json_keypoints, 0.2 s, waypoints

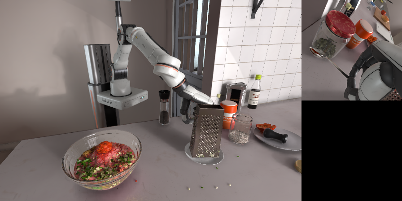R 736 -177 60, 3 -3 -100, 64 76 0, 0, tips 25 55 154, 26 78 157, 9 64 91, -14 61 81, -31 59 73. Camera 964 -768 408, -58 73 -35, 79 61 -3
{"arm": {"points": [732.0, -172.8, 179.9, 729.3, -184.4, 60.1, 742.2, -169.1, 60.0], "thumb": [24.7, 55.3, 154.4], "index": [26.0, 77.5, 156.9], "middle": [9.0, 64.0, 90.8], "ring": [-14.3, 60.8, 80.6], "little": [-31.3, 59.4, 73.1]}}

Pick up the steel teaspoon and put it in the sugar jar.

{"arm": {"points": [730.4, -171.5, 201.7, 729.9, -185.3, 82.1, 742.5, -169.8, 81.9], "thumb": [25.7, 66.1, 149.4], "index": [29.0, 64.5, 148.9], "middle": [9.0, 64.0, 88.8], "ring": [-14.4, 61.2, 80.2], "little": [-30.8, 59.5, 72.8]}}
